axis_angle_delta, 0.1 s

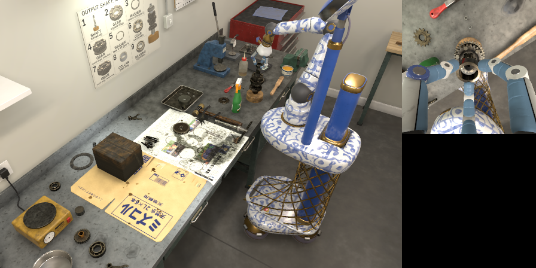R 406 -206 260, 22 -12 -97, -86 -49 -13, 34, tips 0 -26 146, 21 12 145, -22 13 145. Base. Camera -316 1469 1248, 43 -62 -66, -82 -57 1

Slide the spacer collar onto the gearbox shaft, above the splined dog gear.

position: 0.0 0.0 -1.5; rotation: -0.75 -0.66 -0.08 0.2; gripper: 1.9; thumb: 0.0 1.1 -0.4; index: -1.4 -0.8 -0.7; middle: 1.4 -0.8 -0.6
base: 0.0 0.0 0.0
